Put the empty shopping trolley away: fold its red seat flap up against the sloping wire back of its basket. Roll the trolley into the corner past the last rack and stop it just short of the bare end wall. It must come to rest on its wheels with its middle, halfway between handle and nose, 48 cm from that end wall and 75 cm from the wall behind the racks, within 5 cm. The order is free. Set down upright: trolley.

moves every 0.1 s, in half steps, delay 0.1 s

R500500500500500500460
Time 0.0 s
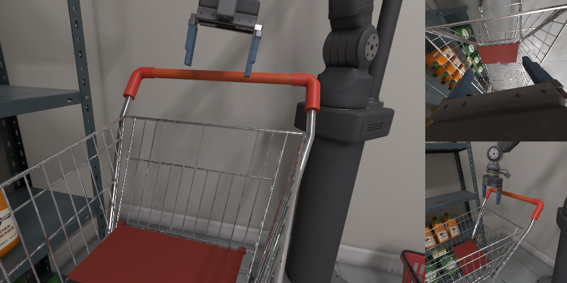C518 R502503369483598487598515486110

R500498500500498500460
R499496502500496500460
R500488504502490501500
R500478509505482503467
R501468521509470504500
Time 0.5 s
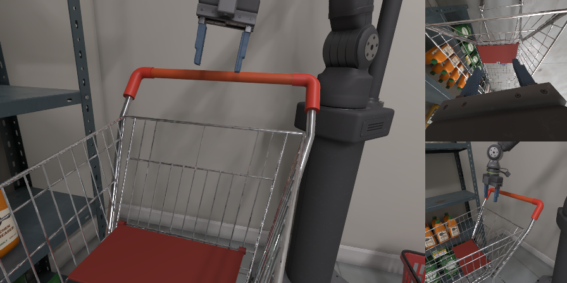C518 R502501370484598488599516494070

R502460532513458506500
R504456551519446507500
R503456571525434508500
R502468586530430506500
R503482597535426506500
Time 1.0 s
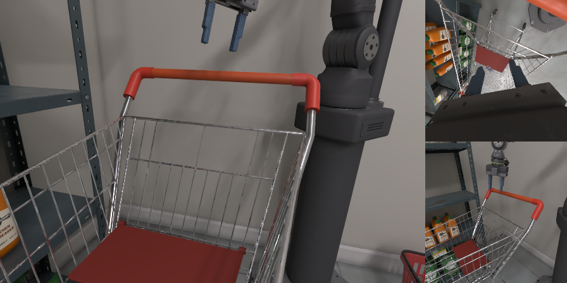C518 R503490387482598498585517550056

R504498596538426503500
R505512594542428501500
R502524577539440497500
R500532563536448495500
R501532543527460495500
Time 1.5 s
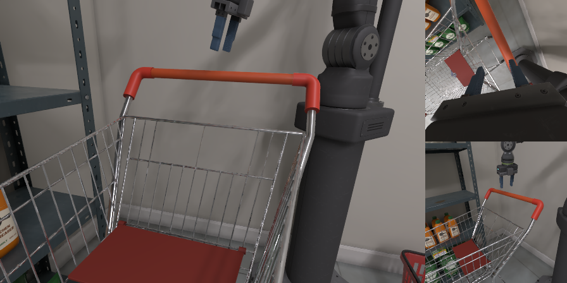C518 R504493409477595519539491591056

R500526527520472496500
R500518513514484498500
R502512505508492497500
R501506503
hold
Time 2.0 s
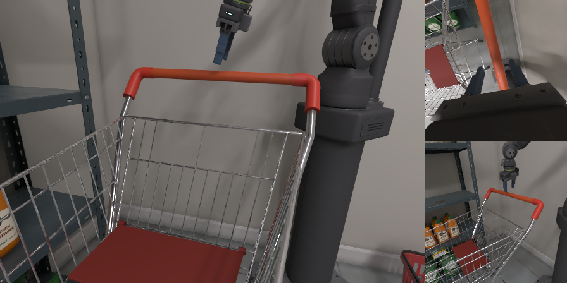C518 R504498413476594526524479595056

R500500500500500500500
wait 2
R500504500
R499510502
R496526507
R492546512
R490556515
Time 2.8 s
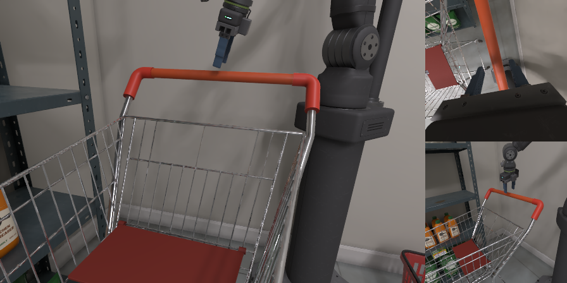C518 R503502414477594526524479595056

R489558517
R489546513
R493526505
R498512504
hold
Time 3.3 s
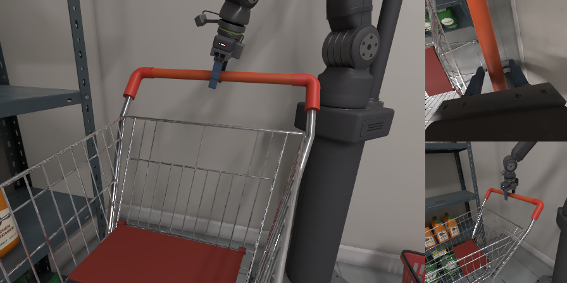C518 R501514417477594526524479595056

hold
R500498500502500501460
R500500500502500501460
R500500500500500500460
hold
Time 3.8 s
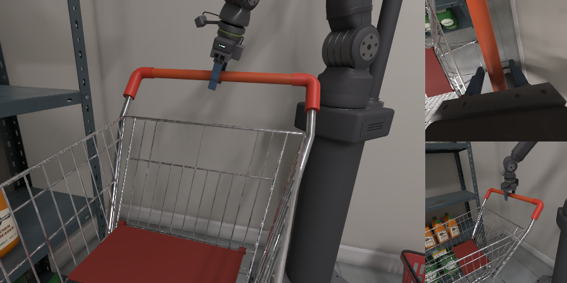C518 R501514418476593527525479595056

R500500500500500500463
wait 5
R496500503
R494500508
R487500518500498500500
R481500531500496500500
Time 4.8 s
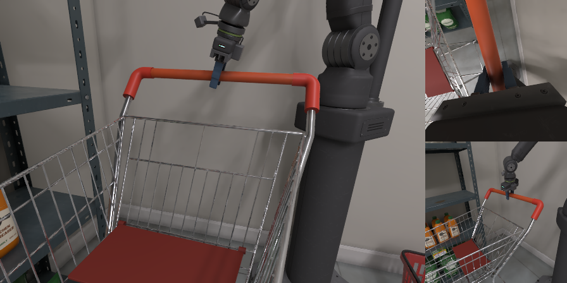C518 R501514419476593527524479595028

R475500541500494500500
R470500552500494500500
R466500559500494500500
R469500563500494500500
R472500566502496501500
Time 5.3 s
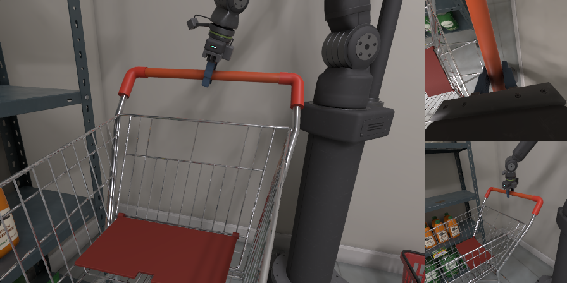C518 R494514429475594525519480596028

R475500570502496501500
R477500574502496501500
R483500576502496501500
R486500578
R490500580503498499500
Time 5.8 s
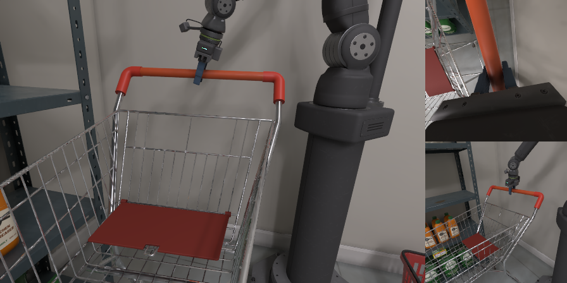C518 R487514447473594523513480597028

R498500581
R505500585
R511500590503502499500
R517500593
R523500594503504499500
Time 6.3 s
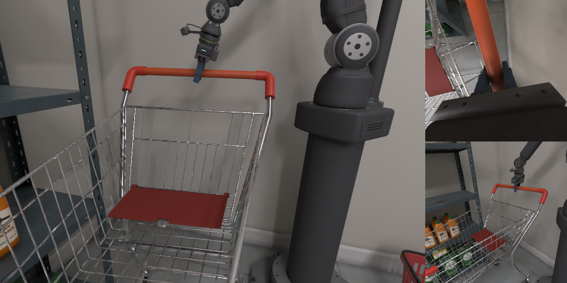C518 R485514471472593522510480597028

R528500594503506499500
R529500595
R528500594
R525500586503506499500
R523500576
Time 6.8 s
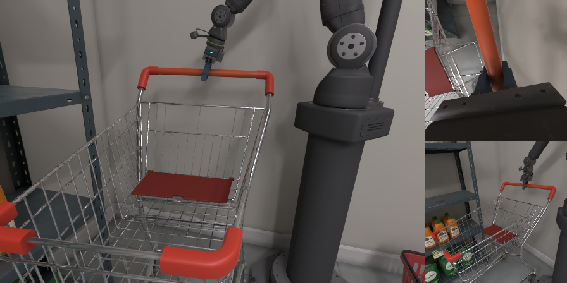C518 R491514496472593522511480597028

R520500563
R517500546
R515500534
R511500523
R507500512
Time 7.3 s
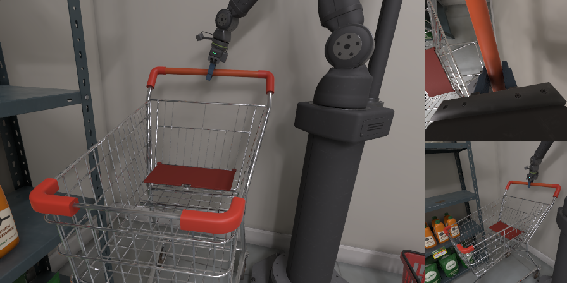C518 R495514510472593523512480597028

R506500505
hold
R504500502501504498500
hold
R504500502501504498528
hold
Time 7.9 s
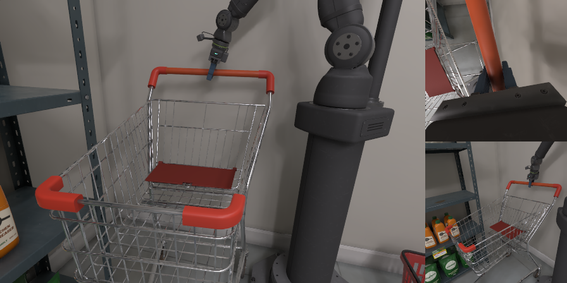C518 R495514511472593523512480597028

hold
hold
hold
R501496498
R504492497
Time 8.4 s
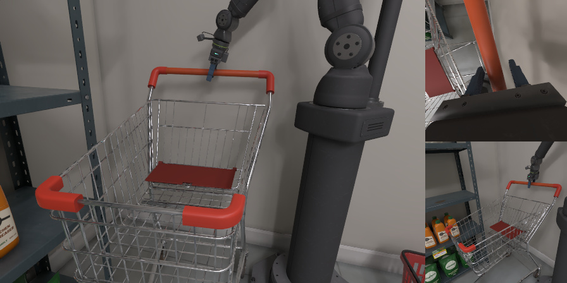C518 R496514511473593523514480597056

R506478492
R511462483
R513450464
R517442444497500501500
R516442423
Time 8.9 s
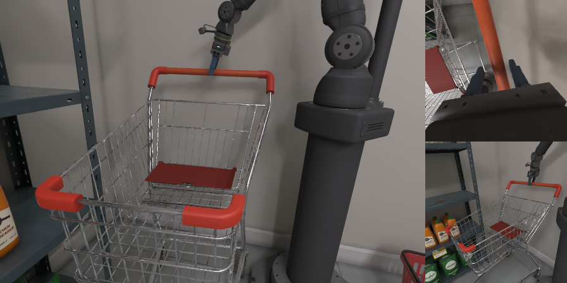C518 R498506506473593524514479597056

R511452410497500501500
R506466401496500500500
R505476395
R501486394497500501500
R499492393496498503500
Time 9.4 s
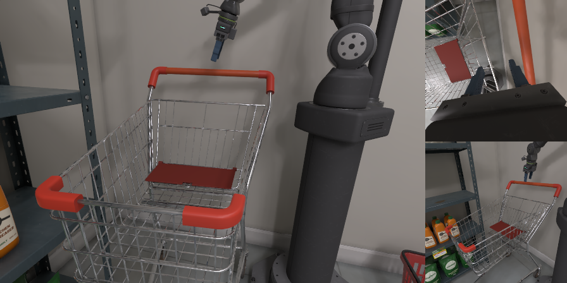C518 R500494478473594522514482597056

R497498394496498500500
R495502393496500500500
R495506393496500500500
R495510393496498500500
R492514389496498500500
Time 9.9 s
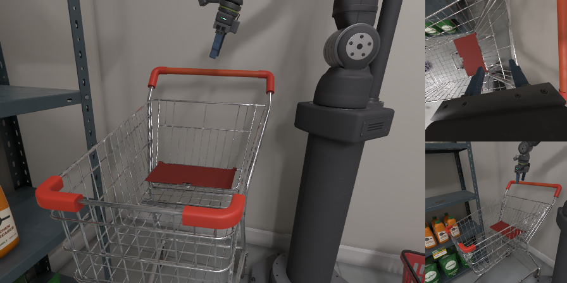C518 R500494452472594519514484598056

R492516394
R490518393495500502500
R489520395
R489522395496498500500
R488522394496498500500
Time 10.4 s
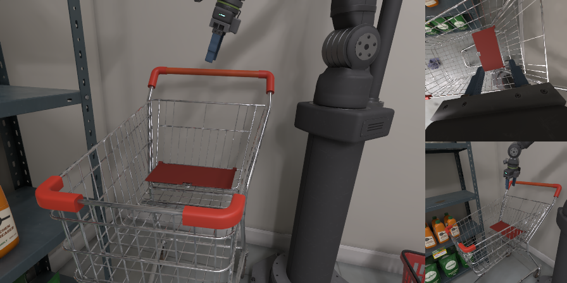C518 R497498423471594517514487598056

R487526391
R487528391496500500500
R488528396495500502500
R487530395495498502500
R485532399
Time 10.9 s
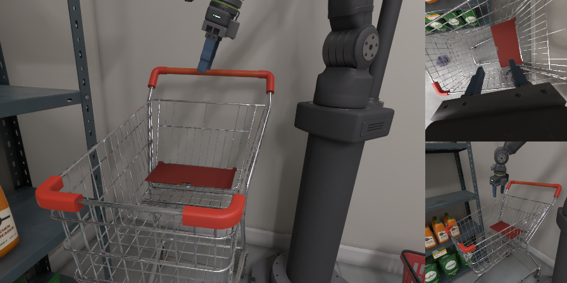C518 R494504394470594514514490599056

R484534396
R484536396496500500500
R485536399
R485538399495498502500
R485538399
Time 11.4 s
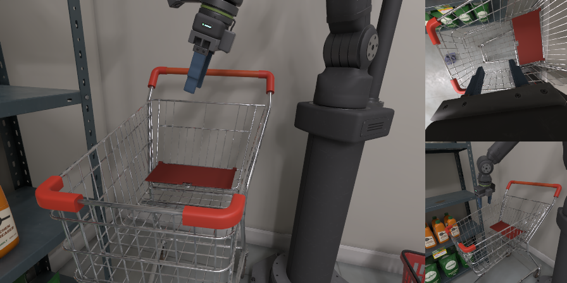C518 R489515363470595511513492599056

R481540402
R481544402496500500500
R480546404
R481546408496498503500
R479550412496498503500
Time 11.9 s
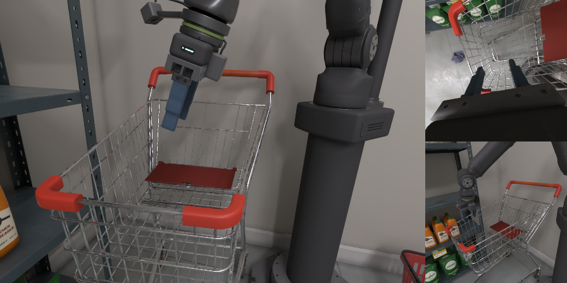C518 R484526336469595509513495599056

R479552416496500500500
R480548432
R482540451497498501500
R487530467
R493518483
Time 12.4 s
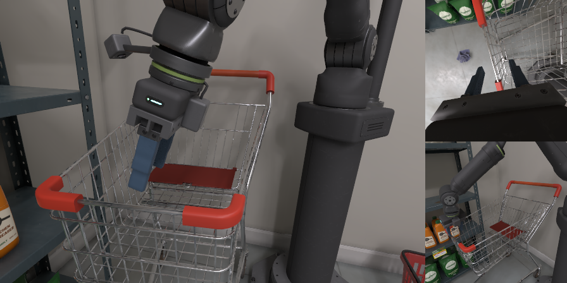C518 R478539317468595506512497599056

R495508493
hold
hold
hold
R499506502
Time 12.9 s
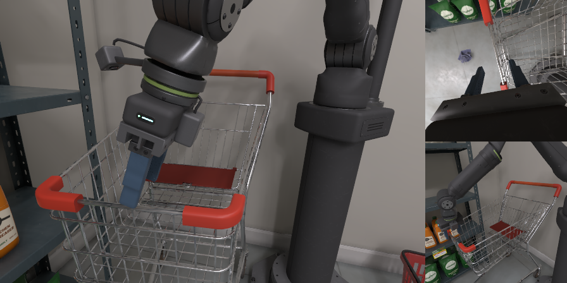C518 R478541316468595506512498599056

R494514504
R488528505
R483540507
R480548508
R481548506500502500500
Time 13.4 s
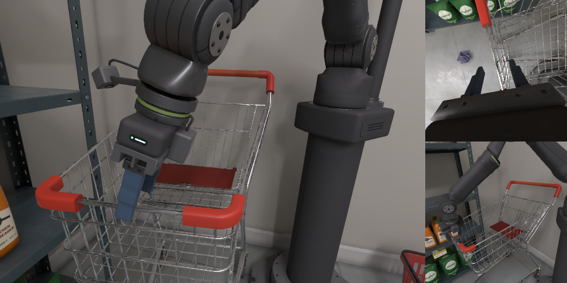C518 R474549317468595506512498599056

R487534503
R493518501
R497508501
hold
hold
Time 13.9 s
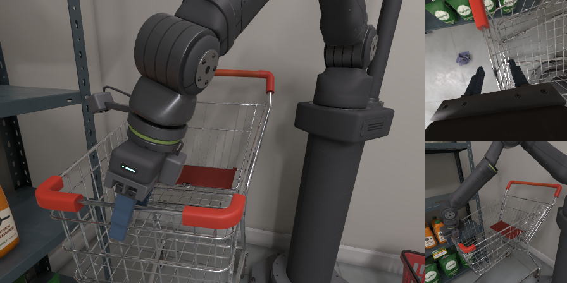C518 R472555318468595506513498599056

R500498500499500502460
R500500500500500500460
R500500500500500500460
hold
R500500500500500500460
R500500500500500500474
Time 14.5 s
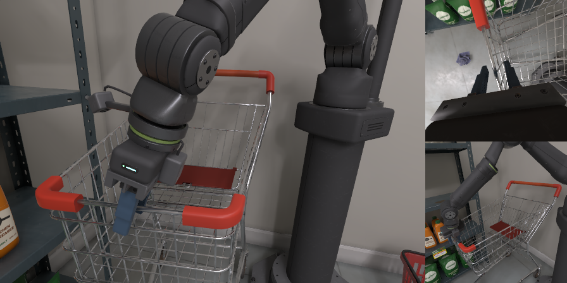C518 R472554318468594506513498599017

hold
hold
R501500498
hold
hold
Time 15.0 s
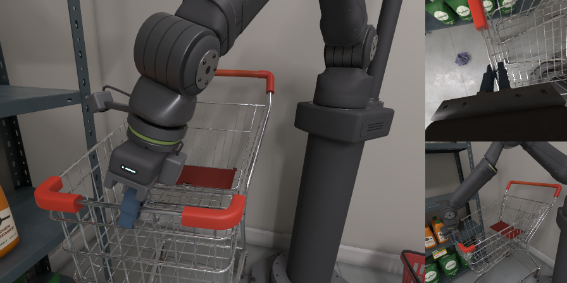C518 R472554318468594508513496599011

hold
R505500498496498500500
R513500497
R520500496494496499500
R528500494493494501500
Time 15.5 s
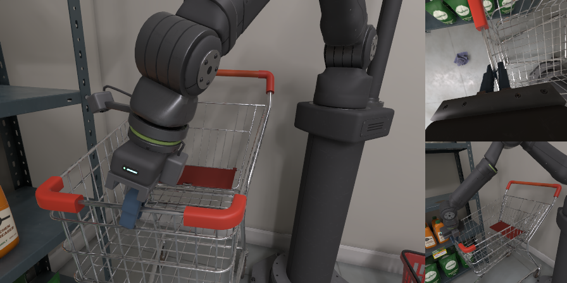C518 R474554318468594508512495599011

R537500493493494501500
R546500493494492499500
R548500492494490499500
R550500493494490499500
R551500492494490499500
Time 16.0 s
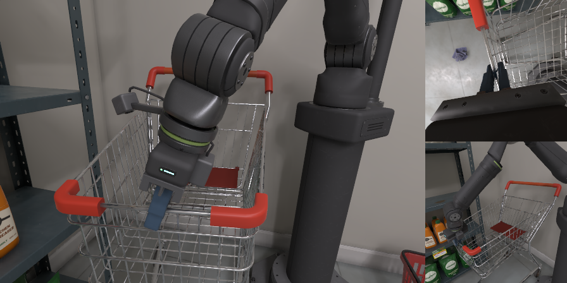C518 R484554317467594506506496600011

R550500493494492499500
R548500492494492499500
R546500493494492499500
R538500494494492499500
R531500495
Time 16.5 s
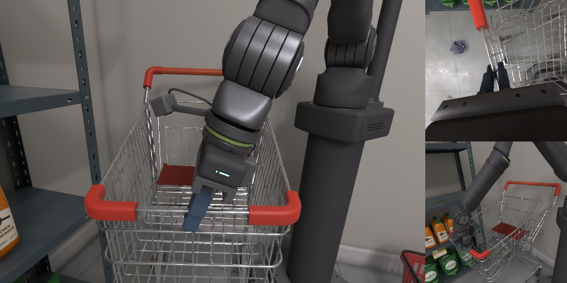C518 R496554317467594504498495600011

R523500494492496498500
R514500494492496498500
R508500493
hold
R504500493
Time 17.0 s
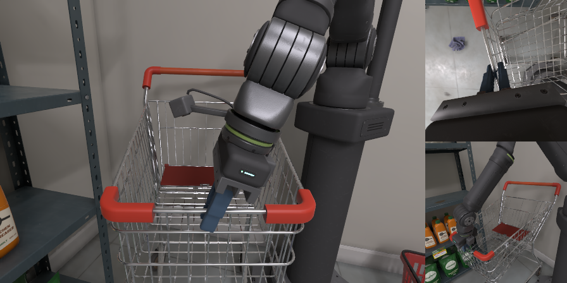C518 R500554317467594503496495600011

hold
hold
R500500500500500500500
hold
hold
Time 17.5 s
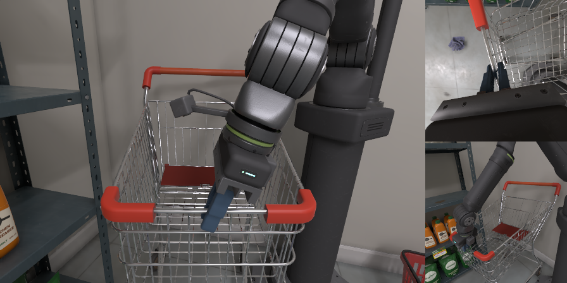C518 R500554317467594506496493600011

hold
R500500500494500499540
R500500500494500499540
R500500500496500500540
R500500500496500500540
R500500500494500499540
R500500500496500500522
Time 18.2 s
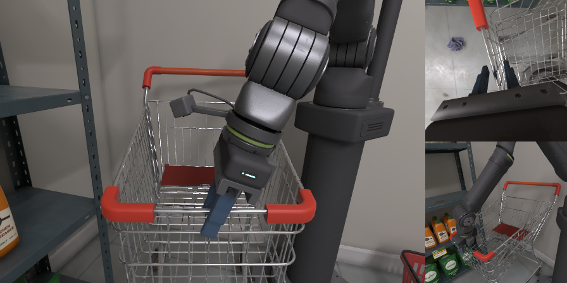C518 R500554317467594505496494600045

hold
hold
hold
R502496496498500499500
R504492493495498497500
R508478497
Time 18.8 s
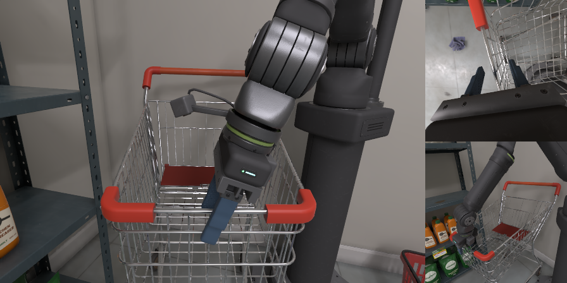C518 R500554317467594502496496600056

R513462506
R513446524503500499500
R505436545505500498500
R495442569510502498500
R486462587513502497500
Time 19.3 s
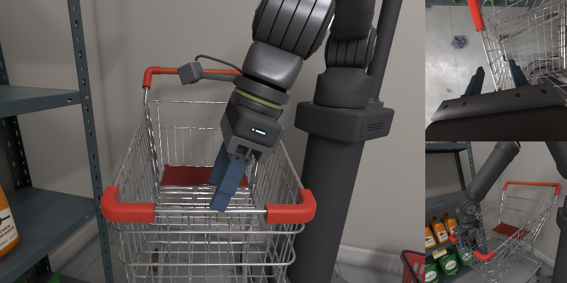C518 R503540324468595503495495600056

R477484596513502497500
R471500600514502498500
R469514596517502497500
R468524598518502495500
R469534594519502494500
